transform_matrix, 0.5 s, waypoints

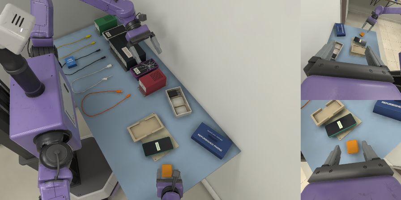R 441 -360 75, 24 69 -68, 95 -33 0, 66. L 500 76 320, 22 -84 -50, -97 -26 1, 94. Base. Camera 300 -546 1023, 17 50 -85, 95 -31 0
right matrix: 0.224 0.945 0.236 0.441 0.643 -0.326 0.693 -0.360 0.732 -0.003 -0.681 0.075; gripper: 0.066
left matrix: 0.139 -0.965 0.222 0.500 -0.477 -0.261 -0.839 0.076 0.868 0.010 -0.497 0.320; gripper: 0.094
base: 0.000 0.000 0.000

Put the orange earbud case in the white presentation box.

right matrix: 0.219 0.946 0.238 0.451 0.651 -0.324 0.686 -0.337 0.727 0.005 -0.687 0.033
left matrix: 0.139 -0.965 0.222 0.500 -0.477 -0.261 -0.839 0.076 0.868 0.011 -0.497 0.320
